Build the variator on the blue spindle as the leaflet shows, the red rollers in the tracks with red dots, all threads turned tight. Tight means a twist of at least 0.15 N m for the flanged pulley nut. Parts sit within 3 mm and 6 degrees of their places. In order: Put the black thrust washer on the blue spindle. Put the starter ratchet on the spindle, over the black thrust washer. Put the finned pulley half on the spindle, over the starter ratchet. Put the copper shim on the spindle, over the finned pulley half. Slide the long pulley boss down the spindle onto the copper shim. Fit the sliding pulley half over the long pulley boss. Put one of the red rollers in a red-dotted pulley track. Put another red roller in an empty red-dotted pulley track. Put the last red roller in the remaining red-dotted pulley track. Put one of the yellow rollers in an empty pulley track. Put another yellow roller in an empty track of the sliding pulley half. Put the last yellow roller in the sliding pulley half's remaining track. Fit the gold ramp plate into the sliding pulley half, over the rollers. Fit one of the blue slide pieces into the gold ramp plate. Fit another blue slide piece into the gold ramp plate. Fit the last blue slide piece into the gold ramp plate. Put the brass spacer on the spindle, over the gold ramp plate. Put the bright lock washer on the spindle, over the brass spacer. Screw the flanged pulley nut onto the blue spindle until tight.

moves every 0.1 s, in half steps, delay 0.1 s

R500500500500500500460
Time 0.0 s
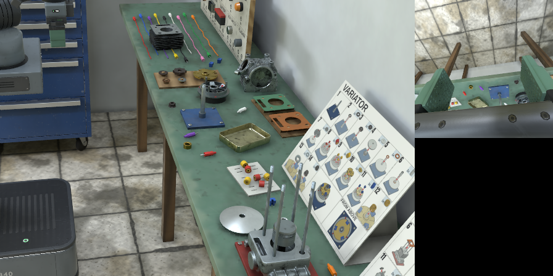C530 R406663656500600499475501597094e351593717

R505504509499494503460
R513512522499486505460
R525522541498474508500
R534532557495464512462
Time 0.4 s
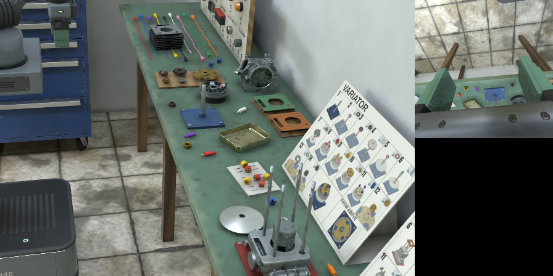C530 R408665659498600498467501595083e351593717

R544538569492456514500
R549542578492448514500
R553544580490446515500
R553546580488446514500
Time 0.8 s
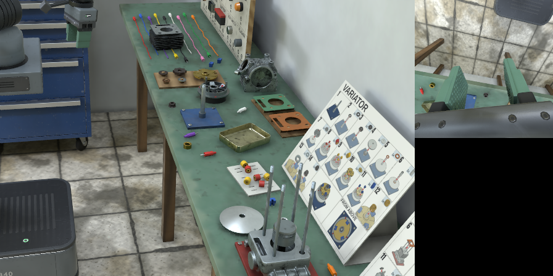C530 R417674675489599490436501577050e354593718

R553546580486446511500
R553544580487446510500
R554544579486446508500
R556546578484446507500
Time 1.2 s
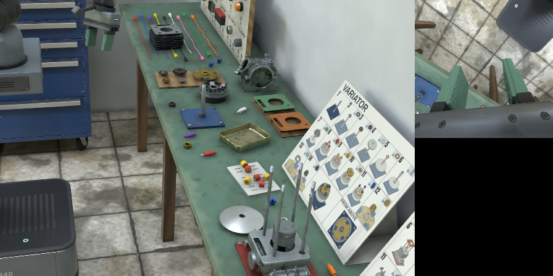C530 R429684693487596473410500544050e363595720

R555546581482446506500
R557546580483446503500
R559546579484446500500
R560544581483446499500
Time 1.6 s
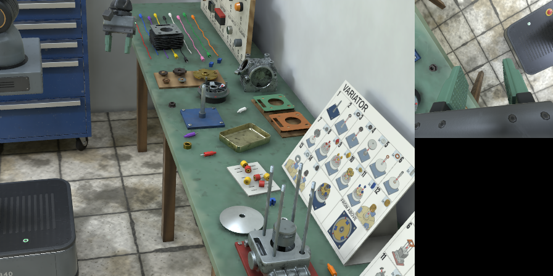C530 R441694711498590457400500504050e374599726

R560544581482446497500
R560544581483446494500
R561546583484446493500
R562544584483446491500
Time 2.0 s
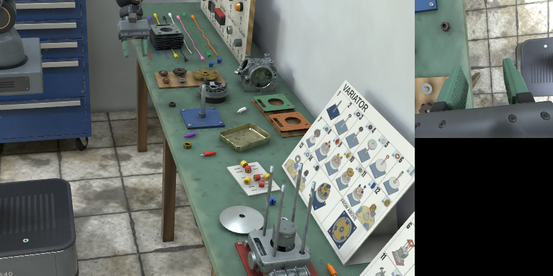C530 R454704730520583448407500463050e384605736

R562544584484446489500
R561544583487446487500
R558542577490450487500
R551536570491456489500
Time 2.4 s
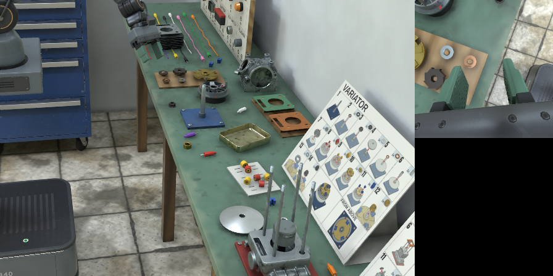C530 R467714749547574453429500429050e392613747

R539526554494466490500
R527518537495476491500
R517510520497486495500
R509504507501494497500
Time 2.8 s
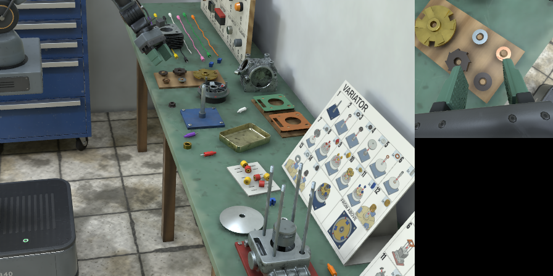C530 R475719760562568461448499415050e396620753

hold
hold
hold
hold
R503514501
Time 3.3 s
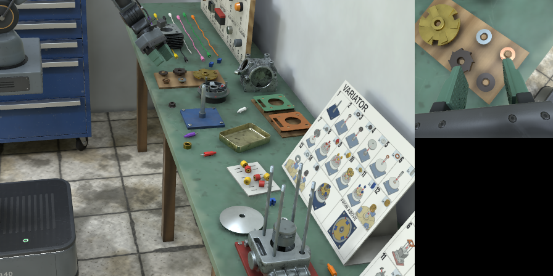C530 R475719760563568463449500414050e397621753

R505528504
R505530504
R504524502
R501522502
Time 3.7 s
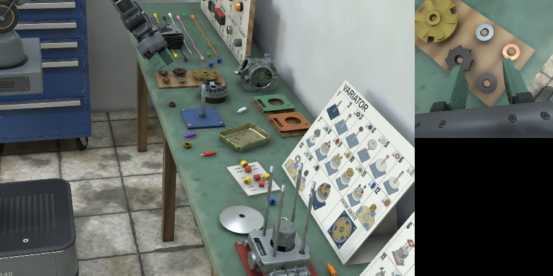C530 R476724761563568463449500414050e399624755

R500522500
R500520500
R500518500
hold
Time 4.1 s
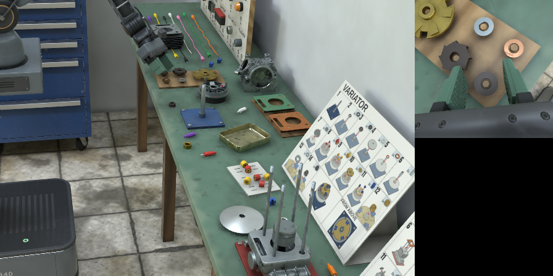C530 R476729761563568463449500414050e401627756

R500502500
hold
R500500500500500500460
R500500500500500500460
R500500500500500500460
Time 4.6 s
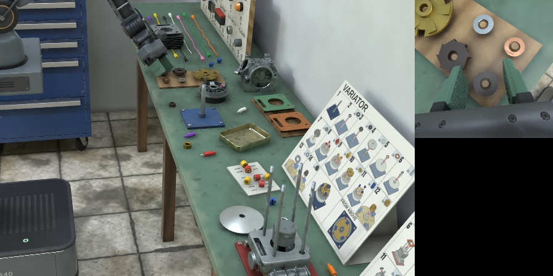C530 R476730761563568463449500414050e402628756

hold
R500500500500500500460
R500500500500500500465
hold
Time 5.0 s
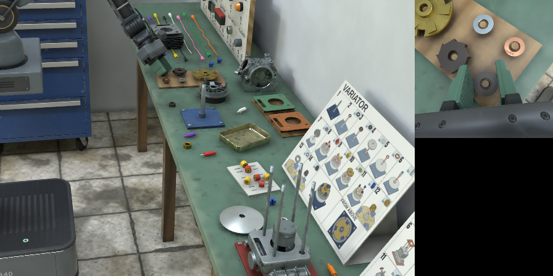C530 R476730761563568463449500414033e402628756

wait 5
R500482500
R501462497
R506450487
R514446473
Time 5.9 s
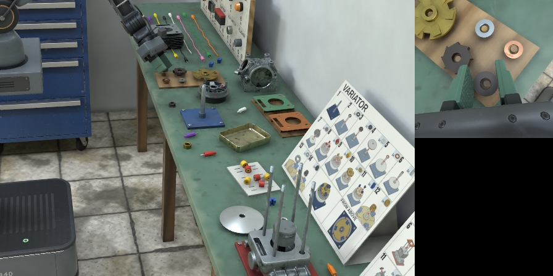C530 R476726761563568463449500414032e400626755

R521438457
R527430444
R532432432
R535440426
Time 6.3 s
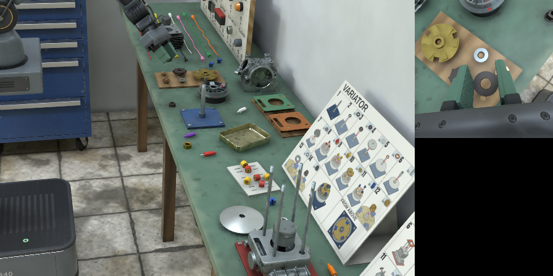C530 R481712752563568463449500414032e396618748

R536450420
R538462419
R536476423
R531486435
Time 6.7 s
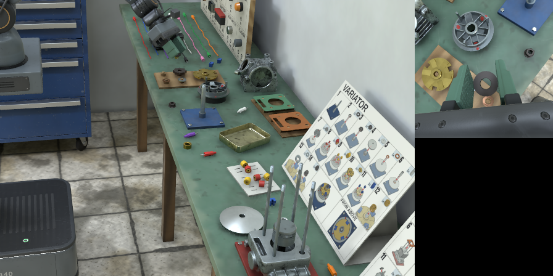C530 R489701735563568463449500414032e395613738

R522494454
R514498468
R515500466
R520500455
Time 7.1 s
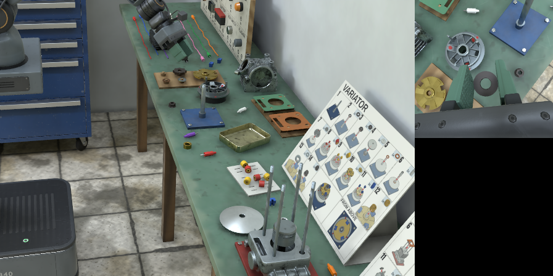C530 R494699723563568462449500414032e397614732

R529500439
R536500423
R541500413
R542500410
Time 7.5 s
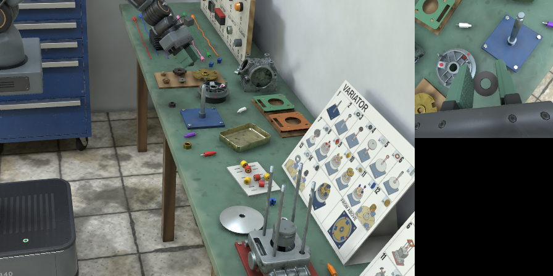C530 R501699710563568462449500414032e401617727

R538500415
R534500424
R526498442
R517498462
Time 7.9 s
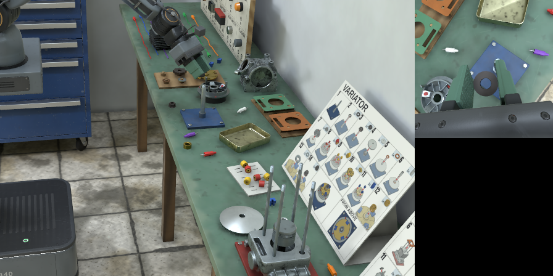C530 R509699691563568462449500414032e406624718

R509498480
hold
hold
hold
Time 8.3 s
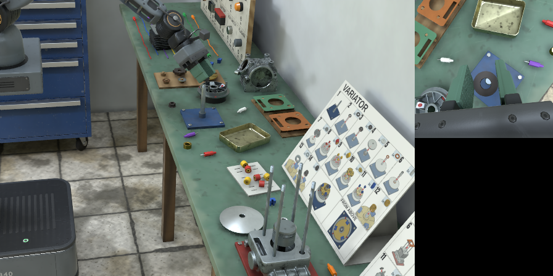C530 R512699686563568462449500414032e407626715

R501508495
R502518492
R503520493
R501516497
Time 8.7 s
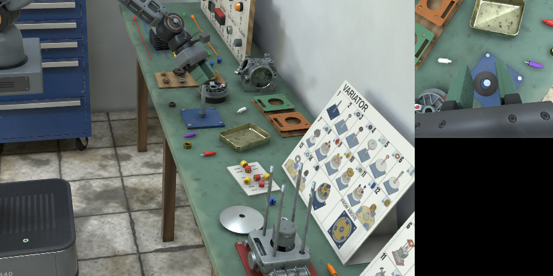C530 R512702685563568462449500414032e408627715

R500514500502500499500
R500516500
R500516500
R498518501
